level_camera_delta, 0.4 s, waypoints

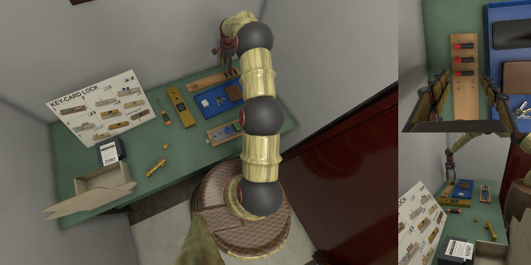R 172 852 812, 12 99 6, 41 0 -91, 63. Base. Camera 938, 0 92 39, 100 1 0

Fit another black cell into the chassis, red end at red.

R501551500500501499500 B500500500
